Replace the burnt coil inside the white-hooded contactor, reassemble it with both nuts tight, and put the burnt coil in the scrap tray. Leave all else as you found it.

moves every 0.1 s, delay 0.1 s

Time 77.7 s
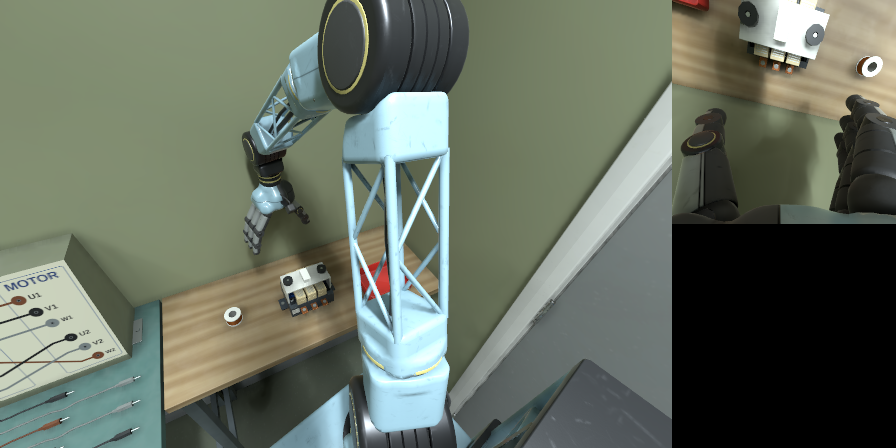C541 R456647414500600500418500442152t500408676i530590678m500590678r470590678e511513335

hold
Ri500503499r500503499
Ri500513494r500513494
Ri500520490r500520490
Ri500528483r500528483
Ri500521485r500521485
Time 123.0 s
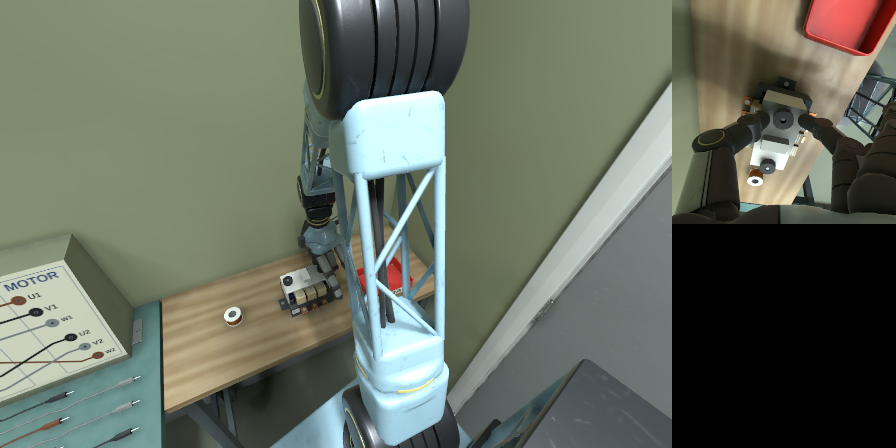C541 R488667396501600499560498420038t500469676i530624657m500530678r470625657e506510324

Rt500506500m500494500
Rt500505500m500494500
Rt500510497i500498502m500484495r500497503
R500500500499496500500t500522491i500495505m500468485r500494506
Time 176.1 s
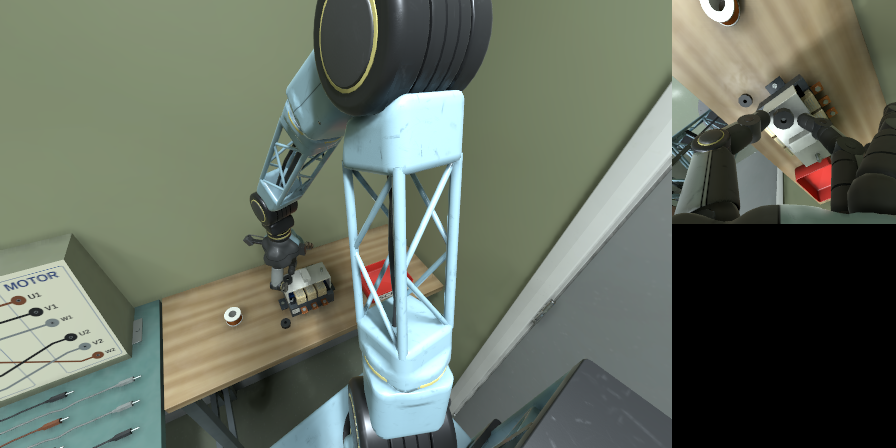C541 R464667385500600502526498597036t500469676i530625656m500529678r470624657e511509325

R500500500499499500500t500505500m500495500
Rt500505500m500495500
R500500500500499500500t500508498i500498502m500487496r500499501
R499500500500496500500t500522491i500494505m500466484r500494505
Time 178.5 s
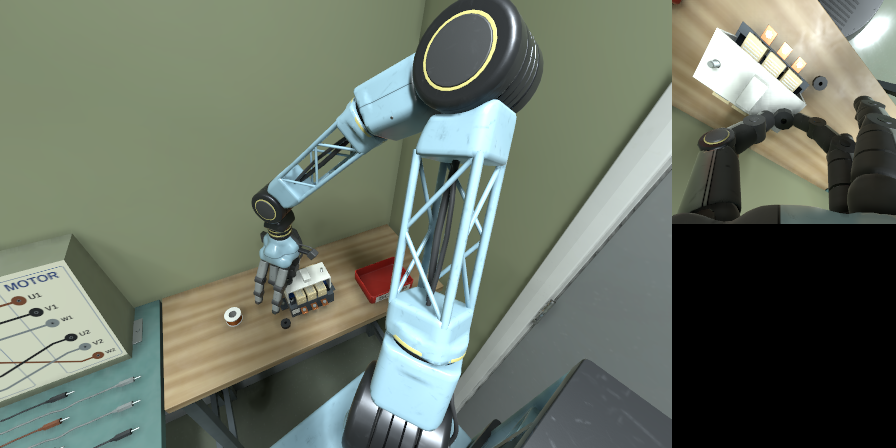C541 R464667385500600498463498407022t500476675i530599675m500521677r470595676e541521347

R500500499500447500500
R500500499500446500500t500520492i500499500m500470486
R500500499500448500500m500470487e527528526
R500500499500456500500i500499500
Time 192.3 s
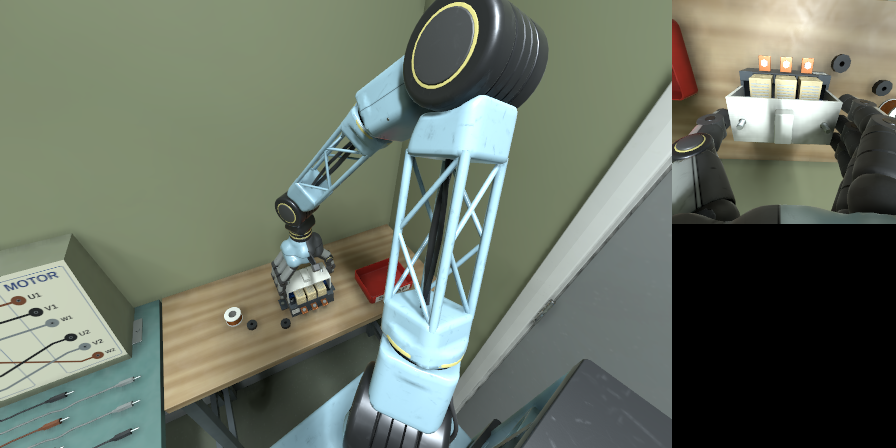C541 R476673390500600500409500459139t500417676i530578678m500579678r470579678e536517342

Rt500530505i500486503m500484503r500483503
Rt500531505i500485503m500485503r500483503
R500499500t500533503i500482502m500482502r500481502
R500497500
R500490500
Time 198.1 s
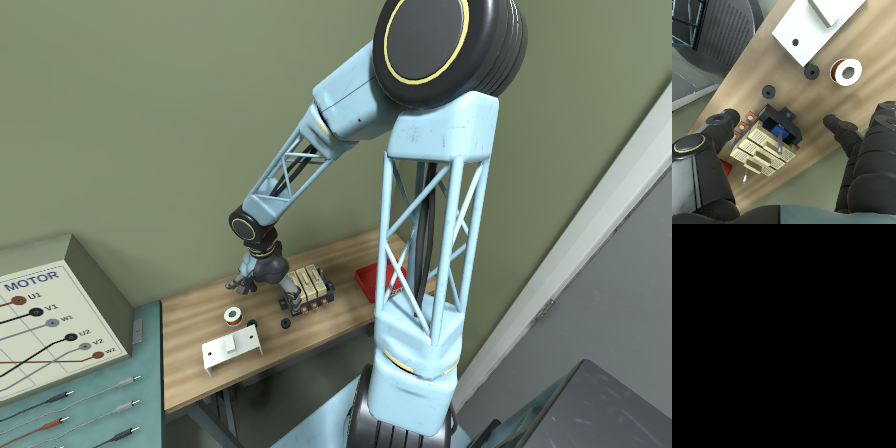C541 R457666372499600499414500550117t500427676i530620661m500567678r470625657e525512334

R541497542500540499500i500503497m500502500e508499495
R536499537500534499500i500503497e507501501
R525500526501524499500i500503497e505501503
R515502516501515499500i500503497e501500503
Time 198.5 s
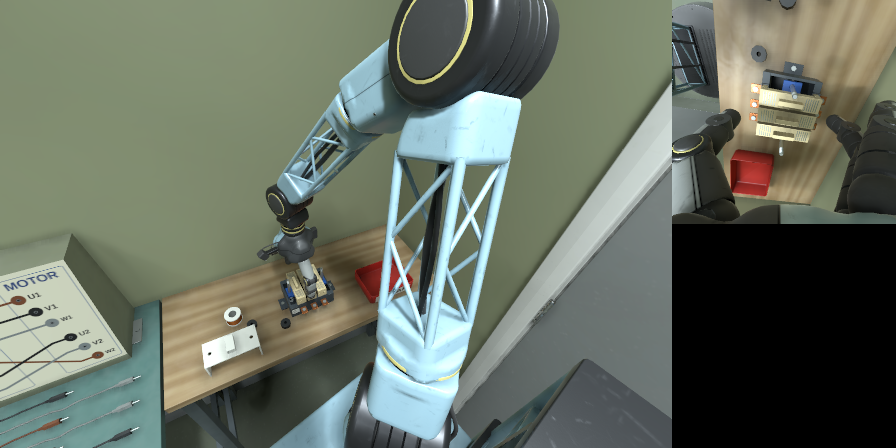C541 R473665387499600499451501587119t500428676i530619662m500570678r470625657e529512331

R506504506
R502505502500502500500i500506494
R500504500i500507494
hold
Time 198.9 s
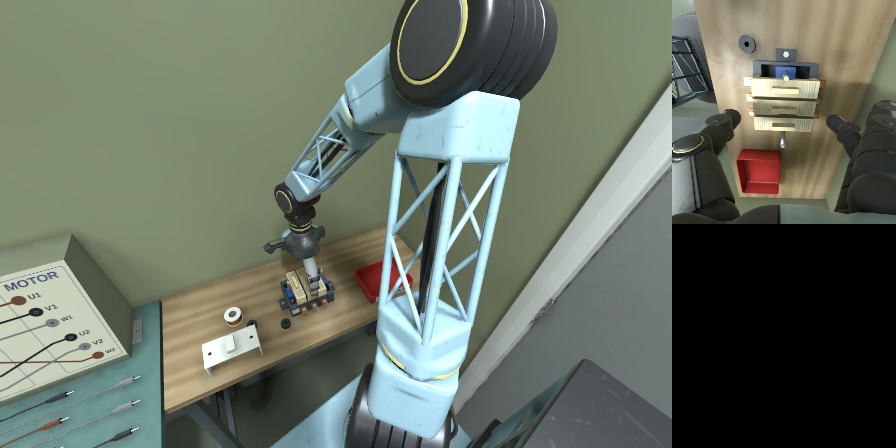C541 R476666390499600499460500592119t500428676i530618662m500570678r470625657e530512333

Ri500505496
Ri500503497
Ri500501499
hold
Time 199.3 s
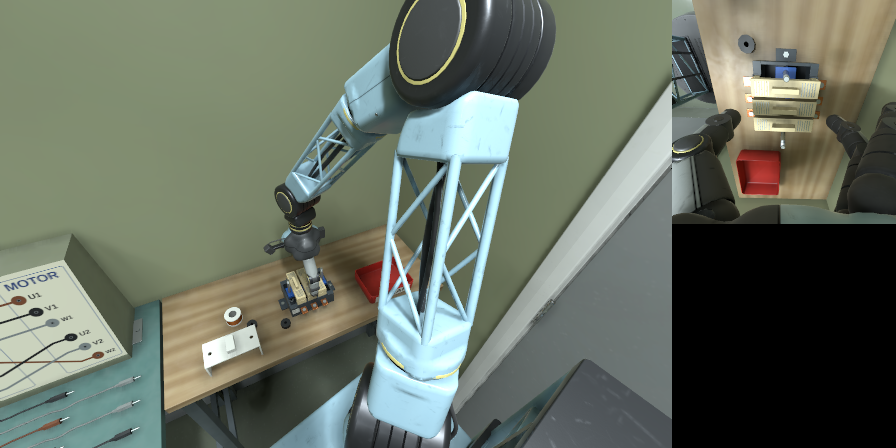C541 R476667390500600499459500591119t500428676i530624657m500570678r470625657e530513334

hold
R499503500
R499509500501499499500
R499516500
R500519500
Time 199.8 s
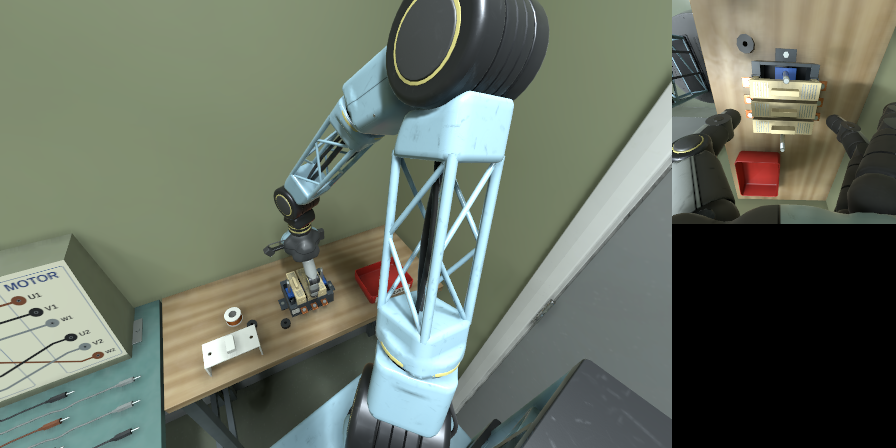C541 R476669390500600500459500591119t500428676i530625657m500570678r470625657e529513335

R500519499
R500517499
R500513500
R500508500
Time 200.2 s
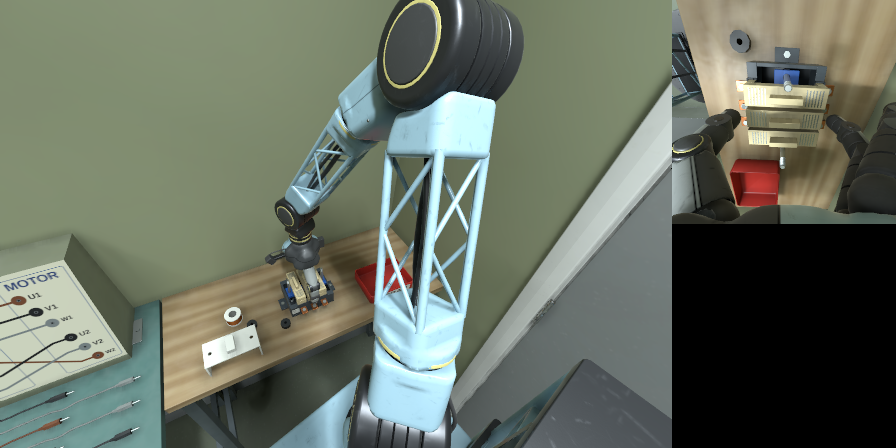C541 R476676390500600500459500591119t500428676i530625657m500570678r470625657e528516341

R501503501
hold
R500500500
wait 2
Rt500502500m500498500
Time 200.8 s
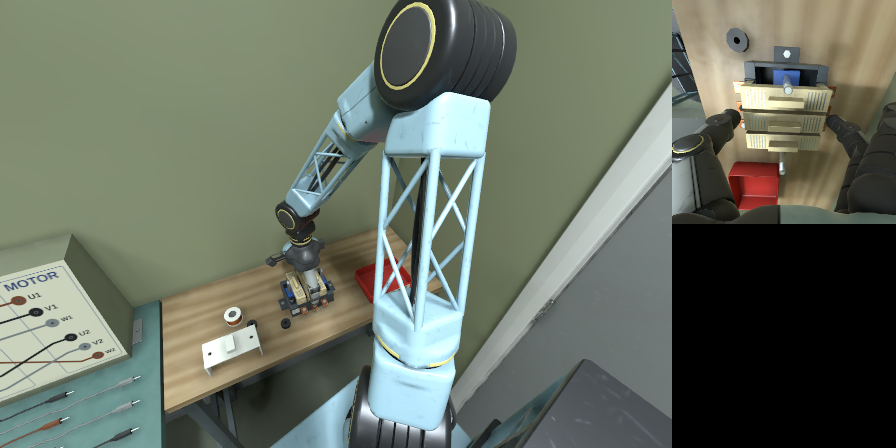C541 R476678390500600500459500591119t500428676i530625657m500570678r470625657e527517343

Rt500506500m500494500
Rt500509500m500491500
Rt500510500m500489500
Rt500504501i500498501m500491501r500499500
Rt500516501i500496504m500471499r500497503
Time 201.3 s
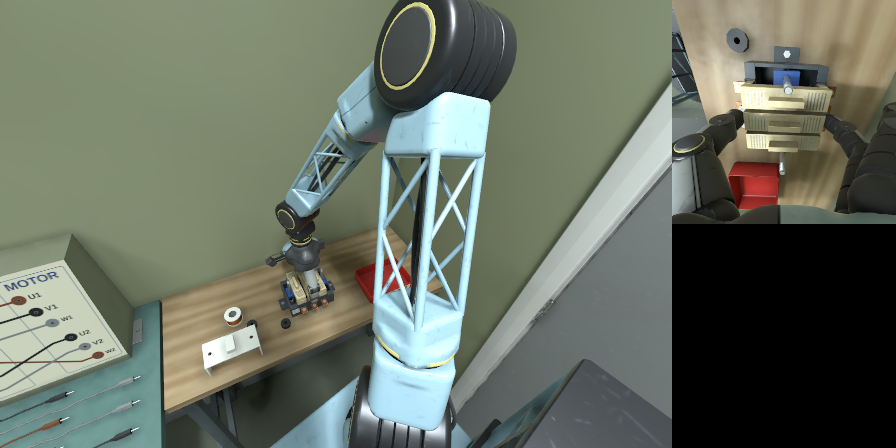C541 R476678390500600500459500591104t500435676i530625657m500563678r470625657e527517343

Rt500533498i500493506m500448491r500494505
Rt500543494i500492506m500436483r500492506
Ri500492506r500492506
R500498500t500545492i500492506m500434480r500492506
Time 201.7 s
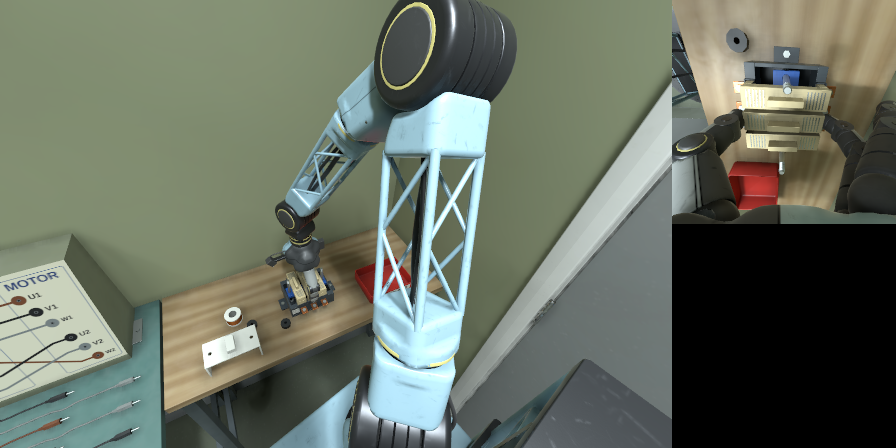C541 R476678390500600500459500591099t500437676i530618663m500560678r470619662e527517343

R500494500t500542493i500492505m500438483r500492505
R500484500t500537495i500492505m500444487r500492505
R500474500t500531497i500492505m500451491r500492505
R500467500t500528498i500492505m500456493r500492505e507488472
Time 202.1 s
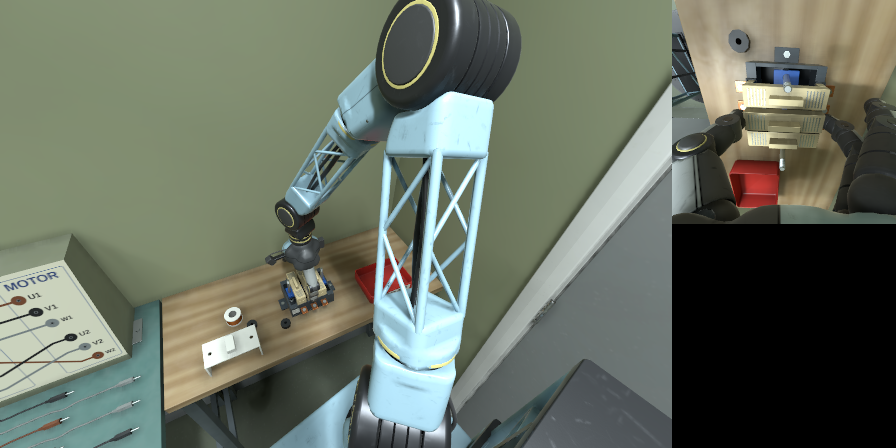C541 R476675390500600500459500591099t500438676i530608669m500560678r470608669e527516340

R501465500t500525498i500492505m500459494r500492505e506488471
R506468501t500524499i500494503m500461495r500493504
R513473503t500523499m500462495
R526480507m500464495
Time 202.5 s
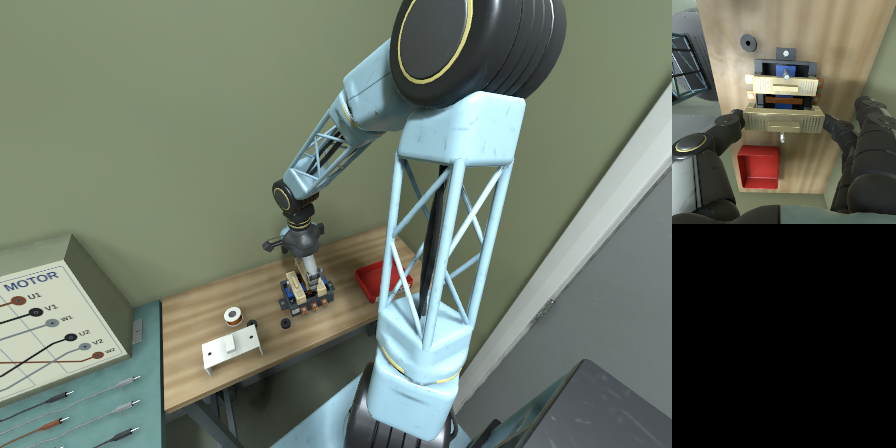C541 R476662390500600501459500591099t500437676i530599675m500560678r470599675e529511328

R537487510t500523499i500498501
R547497512t500528498i500498501m500457493
R550508513t500542494i500498500m500439484
R549524513t500545493i500499500m500435481e523508517
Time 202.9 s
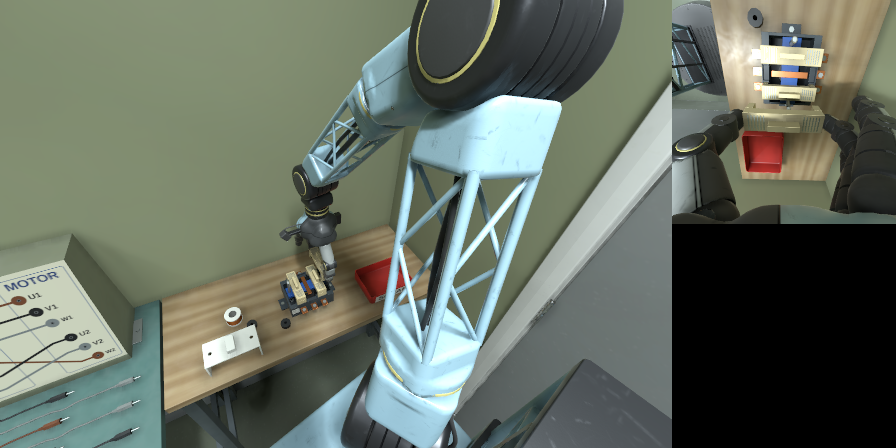C541 R490656394500600500458500591099t500437676i530596676m500560678r470597676e532508321

R542537511t500545492m500434480e526514530
R530548508t500545492e523518540
R518551504i500499500e514520543
R507550501e505521542
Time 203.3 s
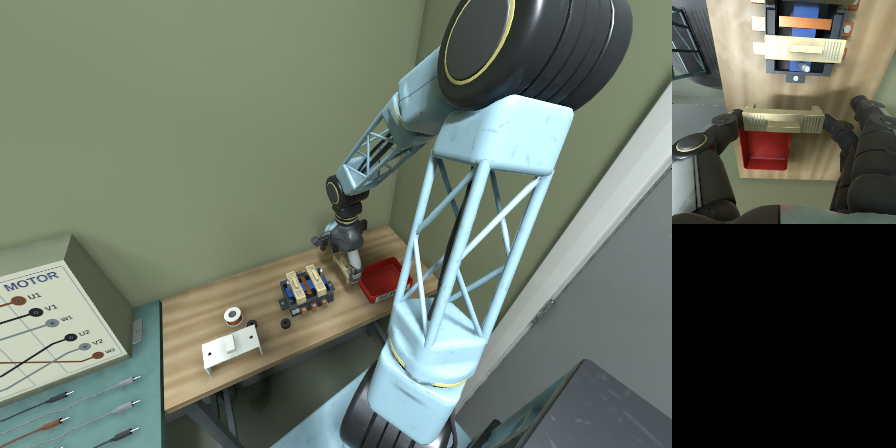C541 R507669398500600500459500591098t500438676i530595676m500559678r470597676e541513331

R502543500e499519537
R499530500
R499517499
R499508499
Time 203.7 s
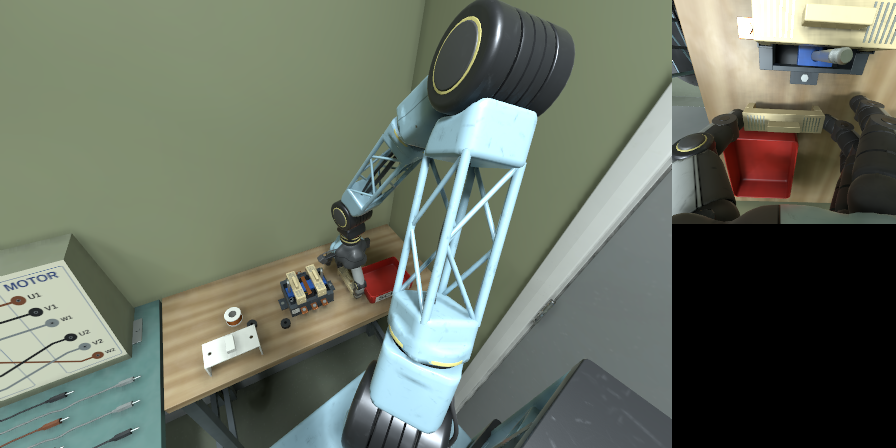C541 R509687398500600500459500591098t500438676i530594676m500559678r470597676e544521346

R499504499
hold
hold
R500500500t500533497m500451491
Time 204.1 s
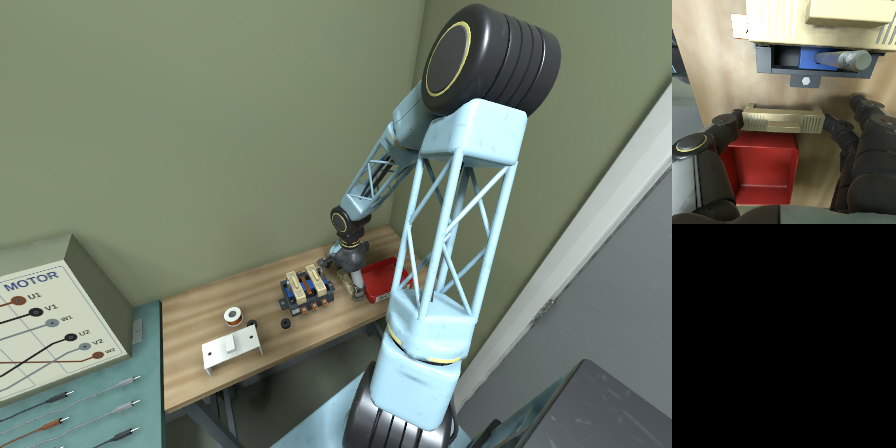C541 R509689398500600500459500591098t500438676i530594676m500559678r470597676e543521348

R500499500t500510500m500485500
Rt500499500m500500501
Rm500501500
Rt500499500
R500498500
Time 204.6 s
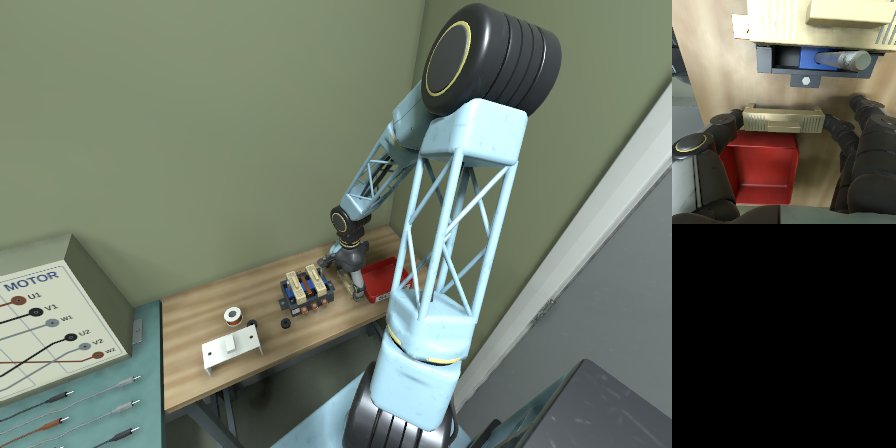C541 R509689398500600500459500591103t500436676i530594676m500562679r470597676e543521347

R500488500t500497501i500502499m500502500r500502499
R499476500t500492501i500513494m500507500r500511494
R494469499t500489500i500520489m500509500r500516490
R486470497t500493500m500506500r500516490
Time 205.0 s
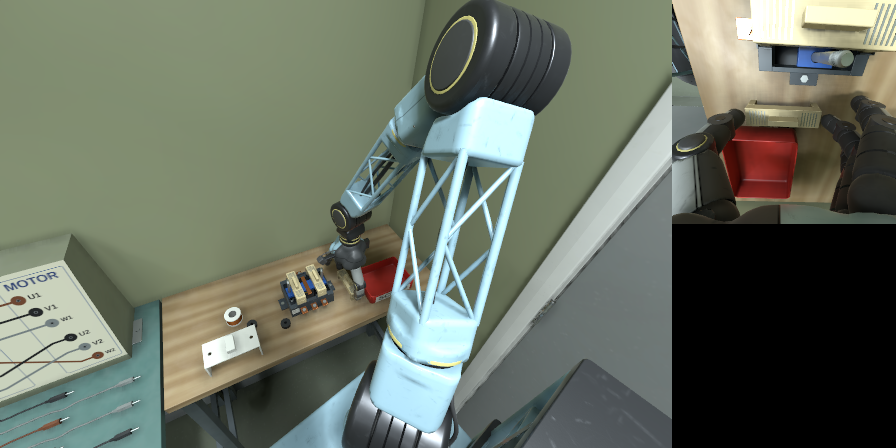C541 R509684398500600500459500591109t500432677i530598674m500564678r470600674e543519343

R472472495t500497499i500515489r500514490
R460474492t500500499i500512491r500512491e484490484
R452477491t500502499r500508493e483492489
R454480491i500505496
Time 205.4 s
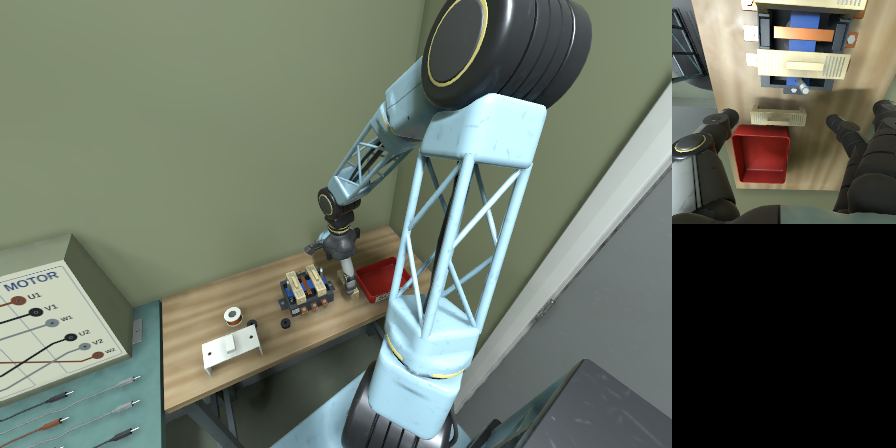C541 R499673396501600501459500591122t500425676i530619661m500570679r470619662e538514334

R464484494t500502500i500503498r500503498
R477488495
R490495498
R497501499
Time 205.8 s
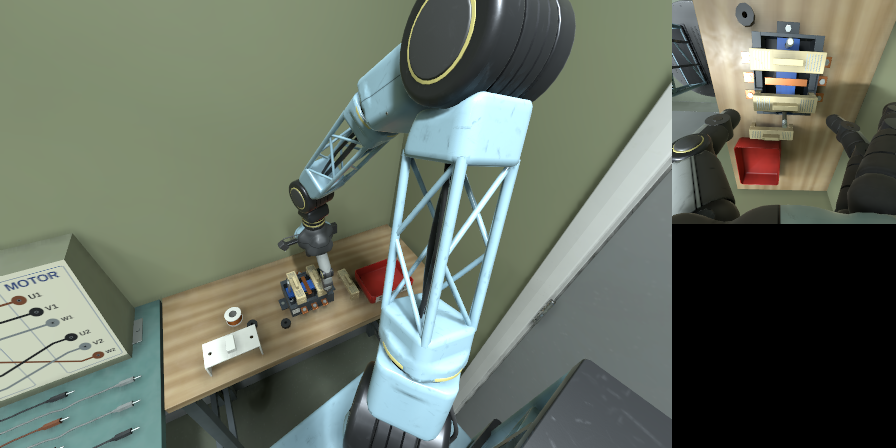C541 R484666394501600501459500591120t500427676i530625657m500570679r470625657e532512331

R500504500
Rr500501499
hold
R500500500
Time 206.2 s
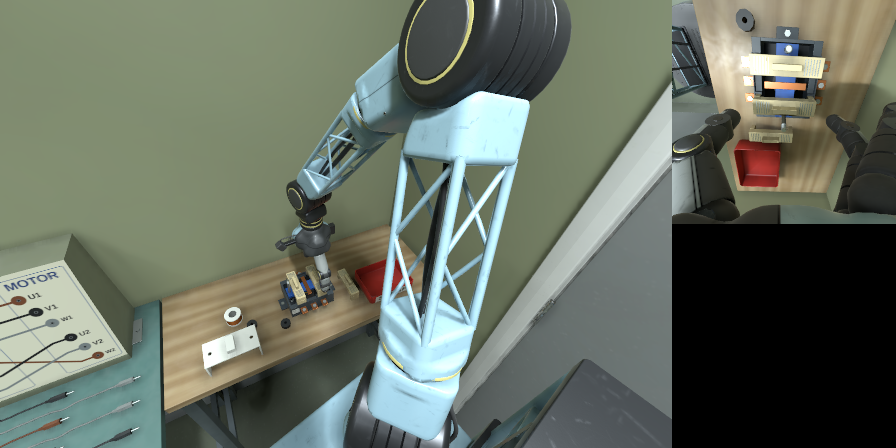C541 R483666393501600500459500591120t500427676i530625657m500570679r470623658e531512332

Rr500502498
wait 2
R500507500
R500513501
R500519501500500501500
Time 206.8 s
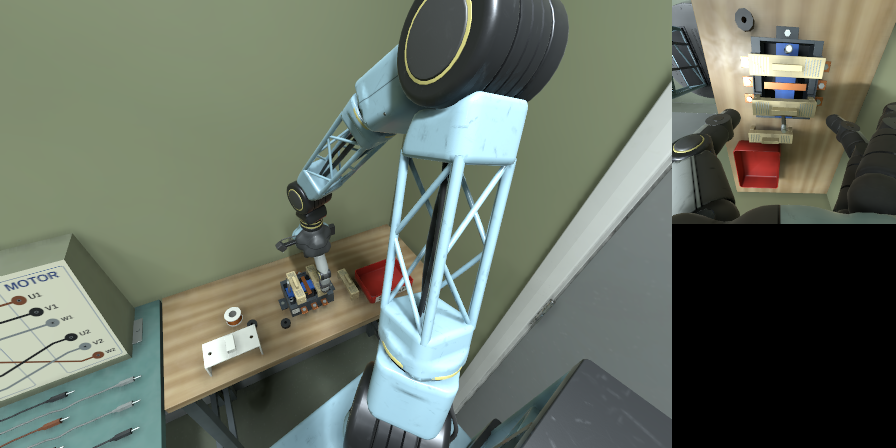C541 R483668394500600500459500591120t500427676i530625657m500570679r470623659e532512333

R500520501
R501519499
R500516500500500500500
R500510499
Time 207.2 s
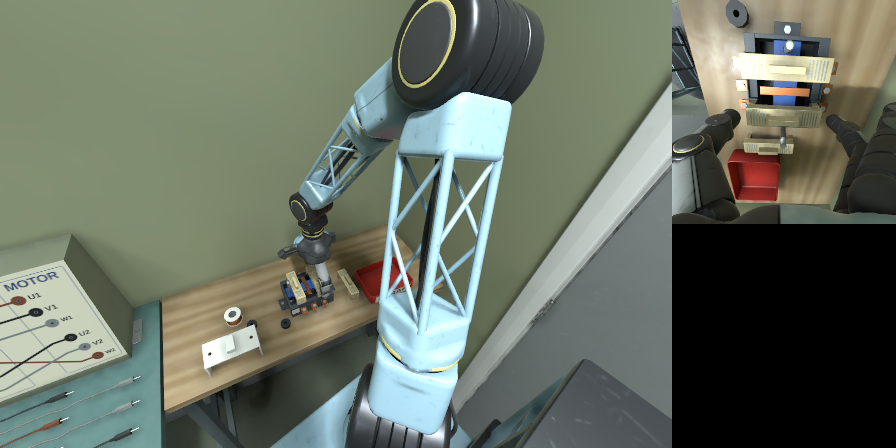C541 R483676394500600500459500591120t500427676i530625657m500570679r470623659e532516340

R500506500
hold
hold
hold
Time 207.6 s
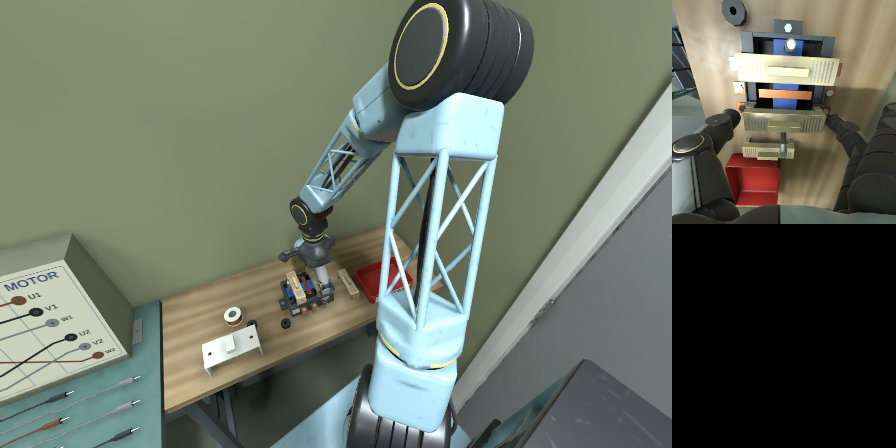C541 R483678394499600500459500591120t500427676i530625657m500570679r470623659e531517342

Rt500503500m500498500r500502498
Rt500507500m500494500
Rt500510500m500491500
Rt500510500m500489500
Rt500501500m500495500r500502498
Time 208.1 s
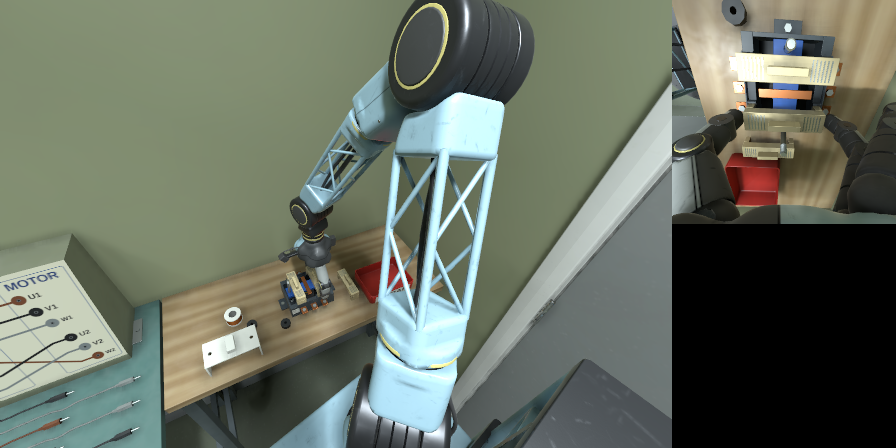C541 R483678394500600500459500591106t500434676i530625657m500563678r470622660e531517342

Rt500514501i500497503m500474499r500499500
Rt500532498i500494506m500449491r500497503
Rt500543494i500492506m500437483r500494505
R500499499i500491507r500494505
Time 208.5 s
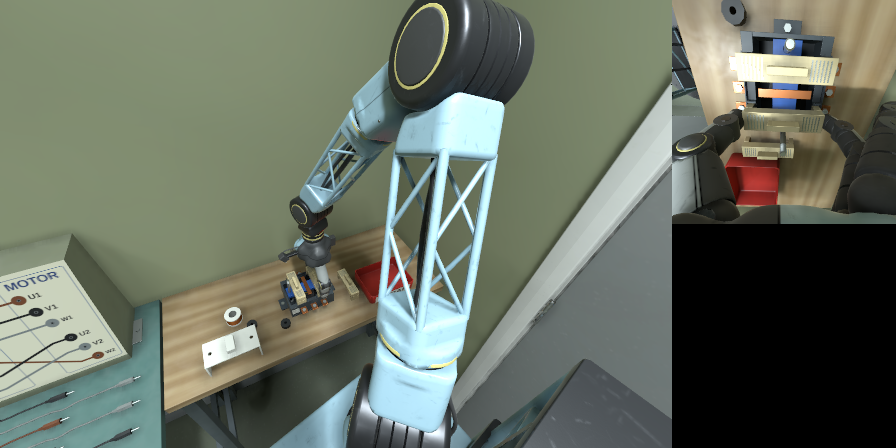C541 R483678394500600500459500591099t500437676i530621660m500559678r470618663e531517342

R500497500t500546492i500491506m500435481r500493505
R500491500t500542493i500496503m500439483r500494504
R500482500t500536495i500499501m500446487r500495503e505493486
R500473500t500531497i500501499m500453491r500494504e505490478
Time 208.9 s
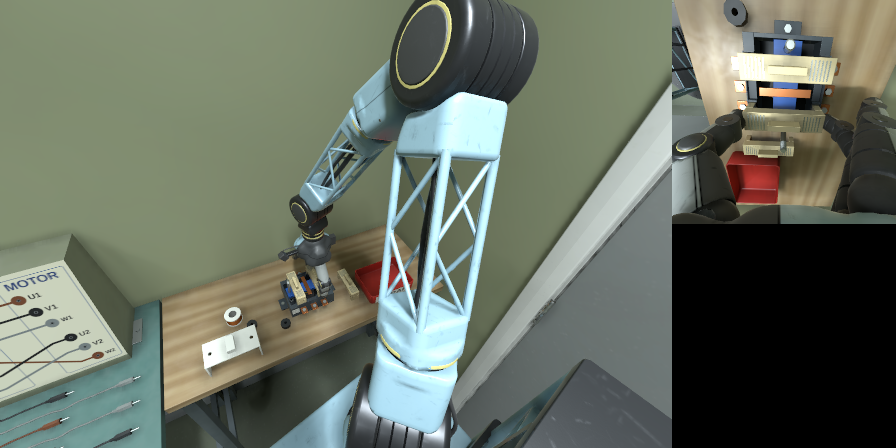C541 R483676394500600500459500591098t500438676i530607671m500560678r470610669e531516341

R500468500t500527498m500458493r500494504e503488473
R500466500t500525499m500461495r500495503e500488471
R500468499t500523499i500497502m500463495r500498501
R498474500500498500500i500495503m500464496
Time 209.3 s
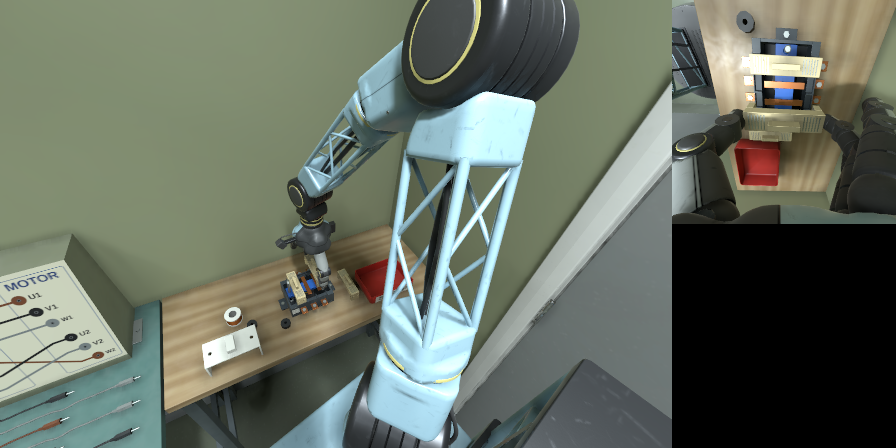C541 R483663394500600500459500591099t500438676i530607670m500560678r470603673e532512331

R495482501500493500500t500522499m500465496r500499500
R488490502500485500500i500498501r500498501
R482496503499475500500t500523499i500499501m500464496r500497501
R475502505499466500500i500498501r500497502
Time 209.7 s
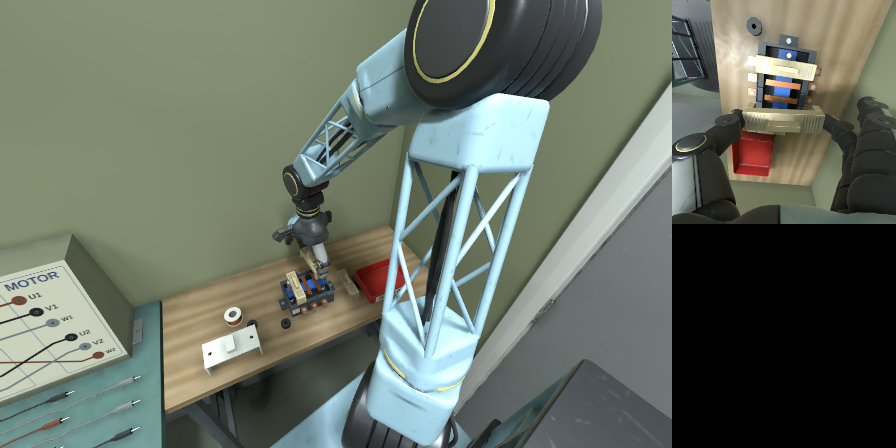C541 R480657394500600501446499584099t500437676i530603673m500560678r470602673e531509325

R473507509500460500500t500524499i500499500m500463495r500497501e511516535
R473511512501458500500i500502499r500497501e513520542
R475514515501457500500i500499500r500498500e513524545
R477517517500457500500i500499500r500497501
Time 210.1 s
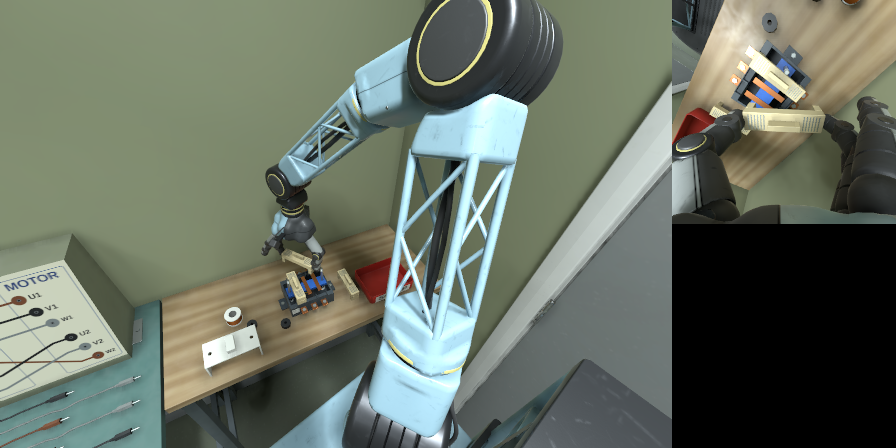C541 R470660398500600500410500543099t500437676i530604673m500560678r470598675e535515337

R479519521500456500500t500528498i500501499m500458493
R482521523501458500500t500540494i500499500m500441485r500499501
R485523523501462501500t500545493i500497501m500435481
R489524519501470500500t500546492m500434480r500499500e507531538
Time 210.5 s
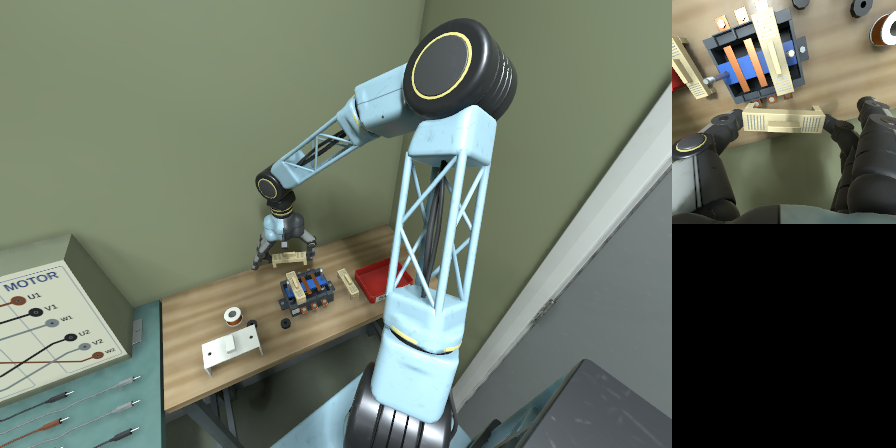C541 R462667407500600500401500485099t500438676i530601673m500559678r470596676e540527357

R493525514500480500500i500496502e504526530
R497526508501489500500i500496502e499519522
R499526503501495500500m500434480e496514516
R500525500e494511513
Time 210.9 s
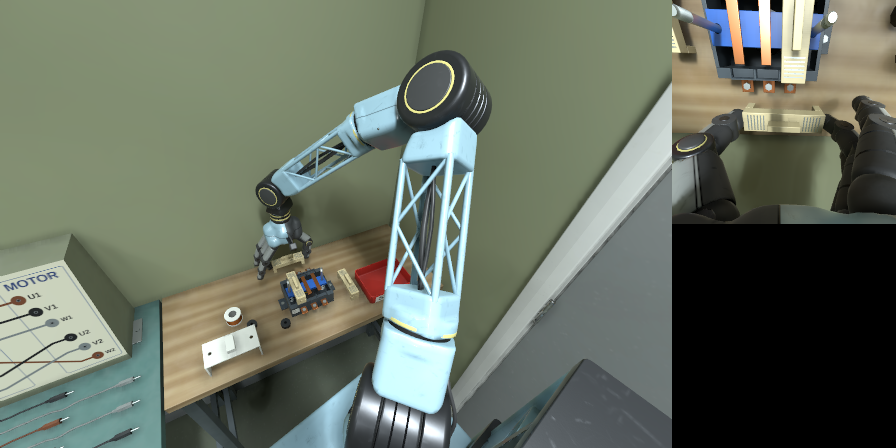C541 R459678412500600500409500459098t500438676i530596676m500559678r470594676e541538370

R500524500
R500520499
R500515499
R501510500
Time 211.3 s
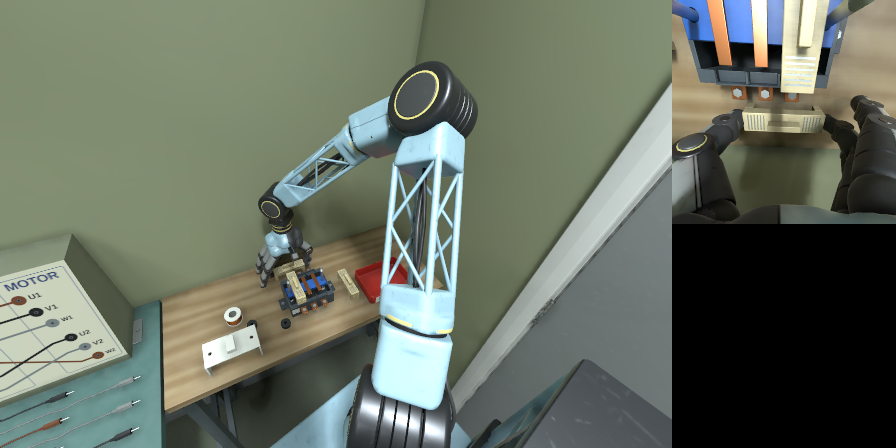C541 R459687412500600500409500459098t500438676i530595676m500559678r470595676e539542375

R500506500
R500503500
hold
hold
R500501500t500524499m500464496
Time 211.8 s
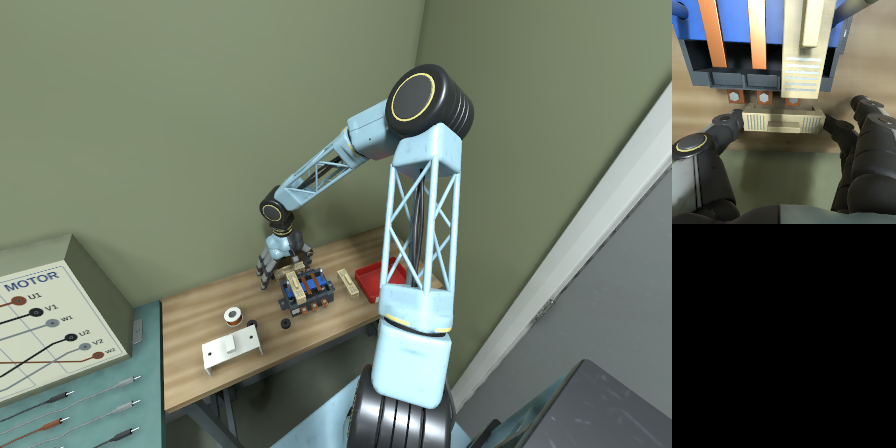C541 R459689412500600500409500459099t500438676i530595676m500559678r470595676e538544376

R500500500t500499500m500500501
hold
Rm500501500
Rt500500501
R500498500
R500490500500500500500t500495501i500502499m500504500r500502499
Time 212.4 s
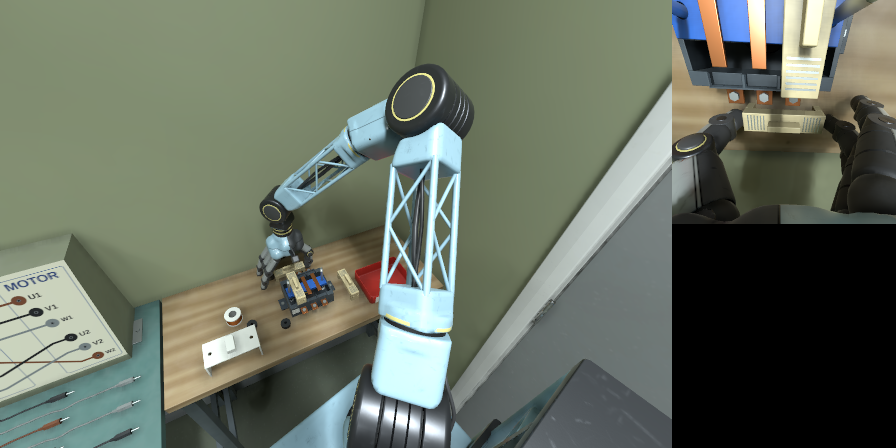C541 R459689412500600500409500459104t500435676i530595676m500562678r470595676e538544376

R500481500t500491500i500515492m500508500r500514493
R500472500t500490499i500519489m500509500r500517491
R500467499500501500500t500494499i500518489m500505500r500520488
R502464495500505500500t500498499i500514490m500501500r500517488e509482478
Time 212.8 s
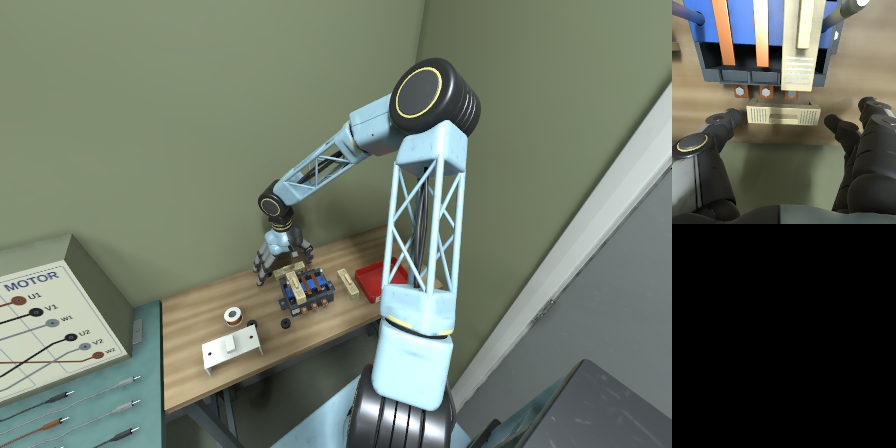C541 R459683412500600500409500459118t500428677i530607670m500569678r470606671e539540373

R505463489500510500500i500511491r500512491
R509465481499520500500t500502500r500507494
R511469473499529500500i500504496
R513477468499537500500r500502498
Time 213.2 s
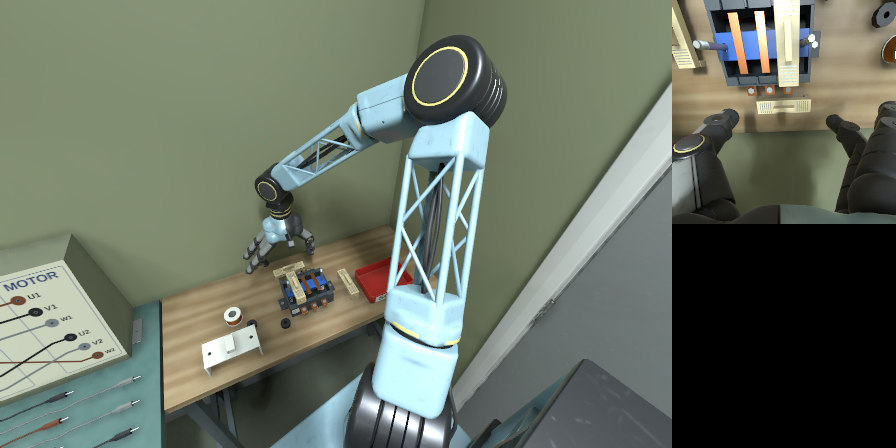C541 R461668408500600501404500472121t500426676i530622659m500570678r470623659e542530361

R513484468499542500500
R512492471499544500500i500501499e484474458
R510497474499544500500e483479465
R508501479499543500500e482484472
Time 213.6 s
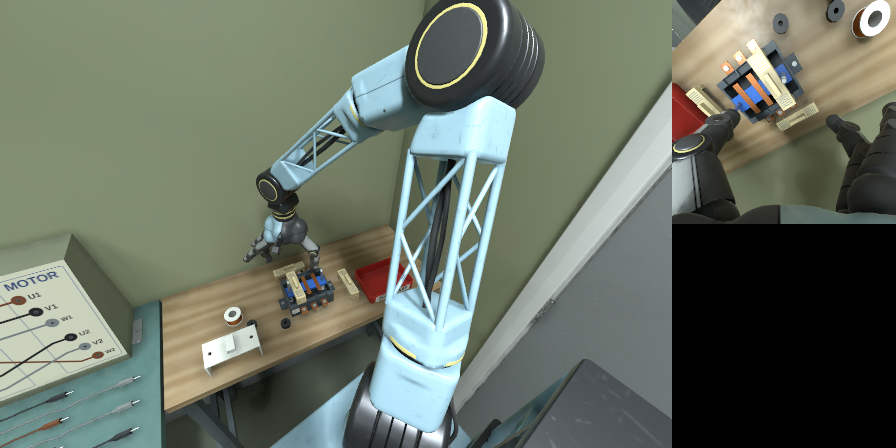C541 R466661396500600501404499528120t500427676i530624657m500570678r470624657e536517342

R505503483499543500500e481488478
R502506488499540500500e484493486
R502508492499535500500e487496493
R501508496500525500500e490499499
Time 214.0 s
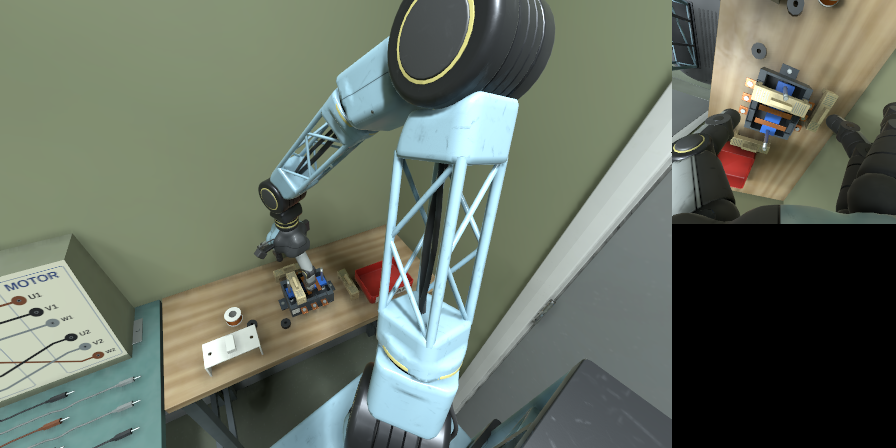C541 R468662388500600500436500577120t500427676i530625657m500570678r470624657e528512332

R500508498500516500500
R499507499500508500500
R500507499
hold
